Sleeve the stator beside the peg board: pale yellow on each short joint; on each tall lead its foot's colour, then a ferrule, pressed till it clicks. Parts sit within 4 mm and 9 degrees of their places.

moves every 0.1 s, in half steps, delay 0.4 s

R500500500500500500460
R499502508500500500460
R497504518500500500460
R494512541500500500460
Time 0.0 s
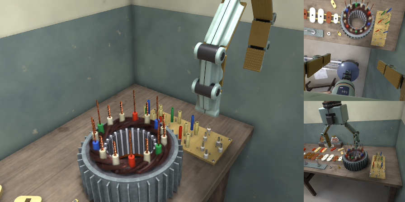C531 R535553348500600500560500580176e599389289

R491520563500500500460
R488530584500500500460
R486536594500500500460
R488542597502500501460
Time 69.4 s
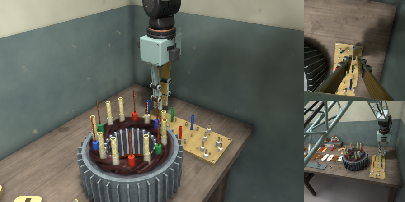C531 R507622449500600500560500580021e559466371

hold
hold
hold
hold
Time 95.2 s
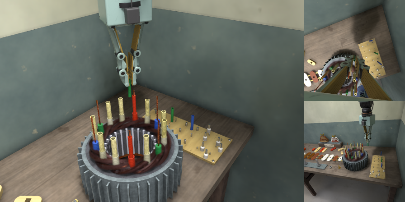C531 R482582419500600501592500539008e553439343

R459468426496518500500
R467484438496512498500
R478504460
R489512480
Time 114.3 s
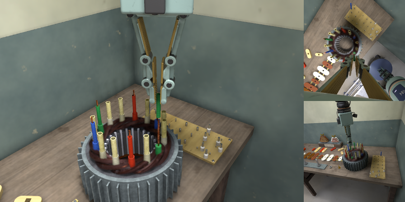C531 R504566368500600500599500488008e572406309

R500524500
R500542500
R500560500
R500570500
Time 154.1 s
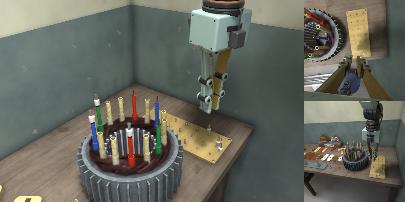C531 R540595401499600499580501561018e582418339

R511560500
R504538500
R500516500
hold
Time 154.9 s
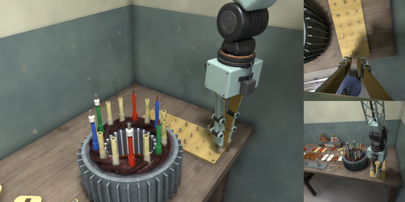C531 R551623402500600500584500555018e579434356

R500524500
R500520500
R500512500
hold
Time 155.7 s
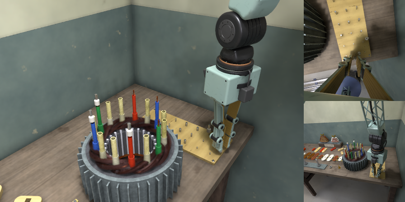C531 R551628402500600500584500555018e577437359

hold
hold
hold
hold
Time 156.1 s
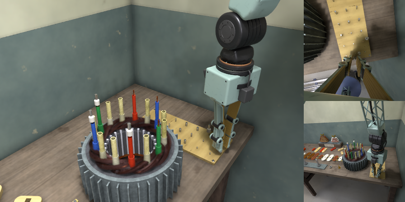C531 R551628402500600500584500555014e577437359

hold
R500488500
R500474500
R495454496
R486440492
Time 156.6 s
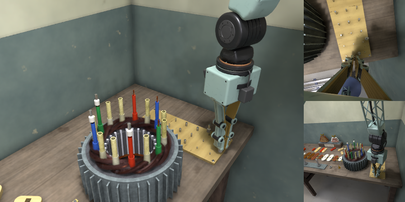C531 R551628402500600500584500555004e577437359

R472426479
R457420469
R445420460
R442422456
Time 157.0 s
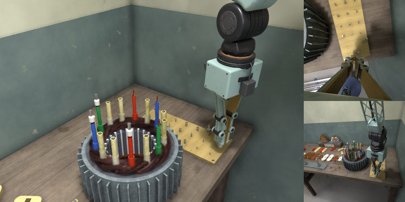C531 R551621402500600500584500555004e579433356

R439422455
R437424454
R435428453
R435432453
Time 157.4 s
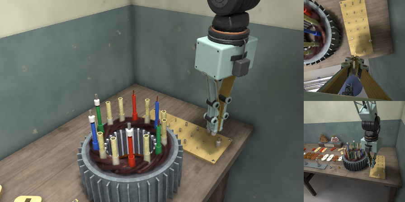C531 R541605395500600501584499555004e578422343

R433432452
R432434450
R428438448
R428444448
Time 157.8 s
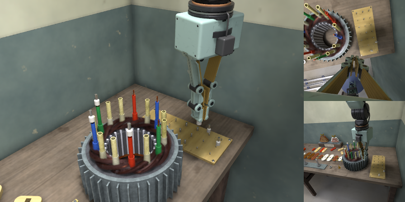C531 R530591387500600501584499555004e576414329

R437460454
R447476460
R465498474
R481512488
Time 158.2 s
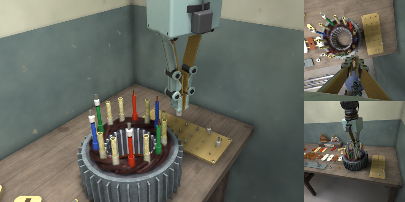C531 R514575375501600501584499555004e574408317

hold
R498504499
hold
hold
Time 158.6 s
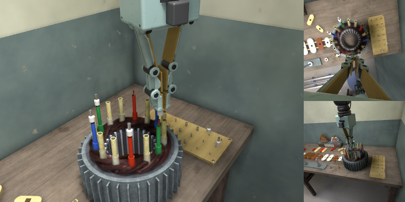C531 R504571368501600501584499555004e571407311

R500506500
R500510500
R499514502
R500514500
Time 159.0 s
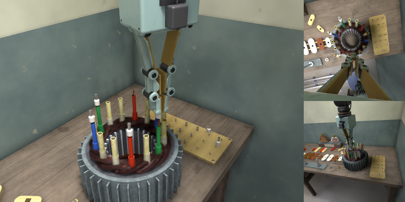C531 R504572368500600500584500555004e570408311

R500516500
R500516500
R500520500
R500524500
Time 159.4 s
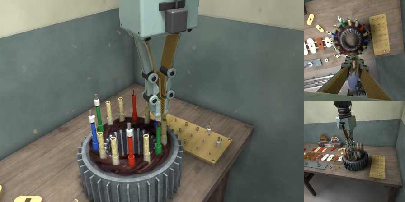C531 R504574368500600500584500555004e569409312

R500528500
R500532500
R500534500
hold
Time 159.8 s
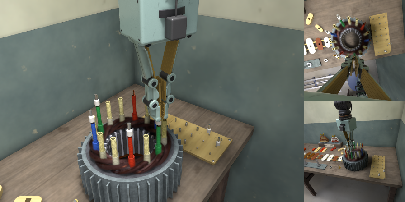C531 R504577368500600500584500555004e568410313

hold
hold
R501534498
R501538498
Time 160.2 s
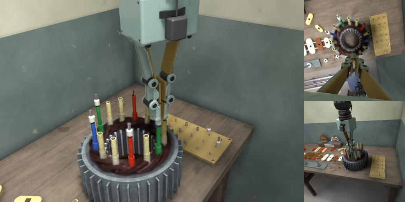C531 R503577368500600500584500555005e568410313

hold
hold
hold
R501516498
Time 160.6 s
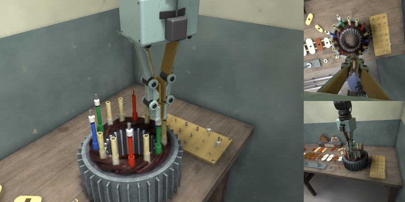C531 R503577368500600500584500555005e568410313

R501502498498500499512
R501498498
hold
hold
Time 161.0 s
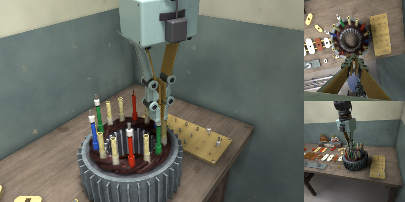C531 R503578368500600501584500555004e567410314

hold
hold
R500486500
R501472503
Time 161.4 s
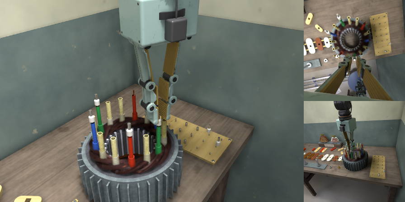C531 R503577368500600500584500555018e568410313

R510460508500498500500
R521462517500496500500
R539484536500494500500
R556512552500492500500
R565542562498488499500
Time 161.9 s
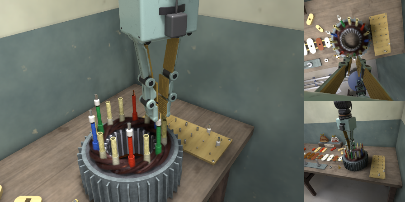C531 R503576368500600500584500555018e569409312

R571556563501486498500
R571566563503486499500
R569570562503486499500
R566574560503484499500
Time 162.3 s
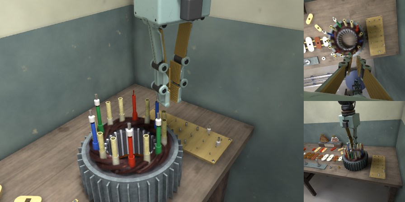C531 R510570373499600500582500558018e575407314

R564576555503484499500
R562580554503484499500
R562582554503486497500
R558584553503486497500
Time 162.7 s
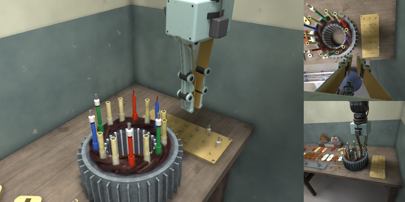C531 R524582386499600499575501566018e577412327

R555586549503488499500
R549584544504490500500
R541578537504492500500
R526560522
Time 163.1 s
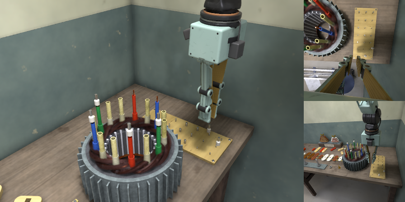C531 R538598398499600498567502574018e579421342

R513540510
R504518502
R500504500
hold
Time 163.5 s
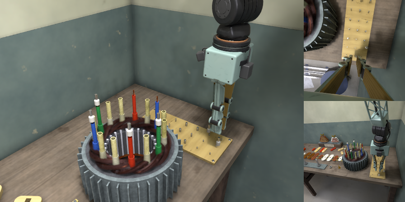C531 R550618409499600499560501580018e581433356

hold
R500510500
R500518500
R500524500
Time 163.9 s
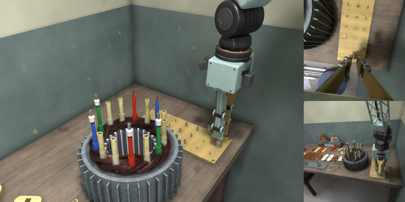C531 R551623410500600500560501580018e580436359

R500522500
R500514500
hold
hold
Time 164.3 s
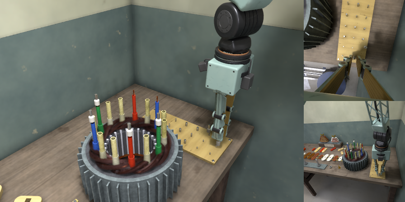C531 R551625410500600500560500580018e579437360

R500500500500500500482
hold
hold
hold
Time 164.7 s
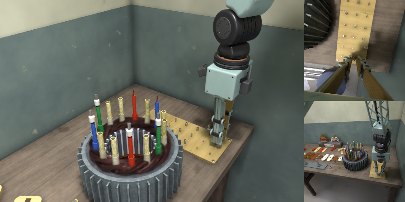C531 R551628410500600500560500580018e578439362

hold
hold
hold
hold
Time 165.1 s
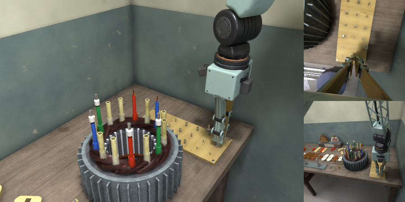C531 R551628410500600500560500580005e578439362

R500488500
R497472501
R492444499
R484424497
R466412494
R448410494
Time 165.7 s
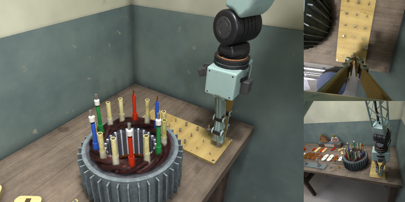C531 R551628410500600500560500580004e579439361

R432414491
R426418491
R420426490
R418428489
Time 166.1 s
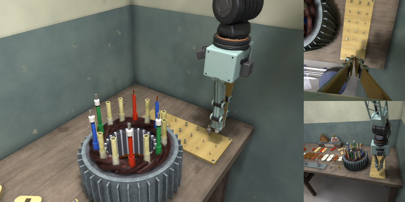C531 R548613410499600501560500580004e581429353

R414432488
R411436489
R407438489
R407440489
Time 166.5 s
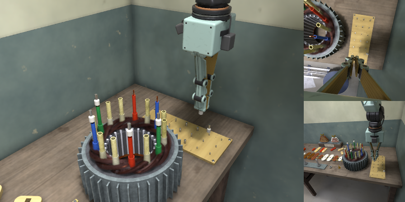C531 R533595408500600501560499580004e577423342

R403448488
R401454489
R409468490
R424484490
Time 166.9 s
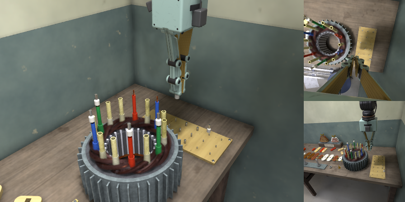C531 R514581406501600500560499580004e571421335

R448504494
R473516497
R491514501
hold
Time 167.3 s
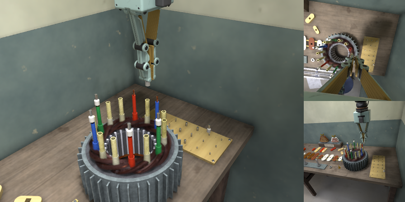C531 R495571403501600500560499580004e563423331

hold
R501506498
R501512498
R500514500
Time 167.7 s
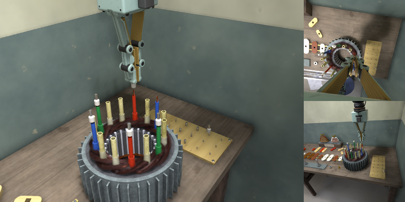C531 R487572403500600500560500580004e559426332

R500514500
R500514500
R500516500
R500520500
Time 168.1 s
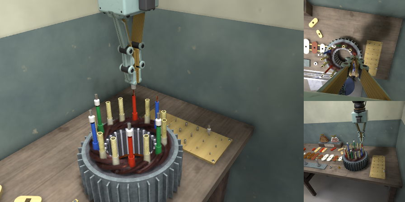C531 R488573403500600500560500580004e559426332

R500522500
R500526500
R500532500
hold
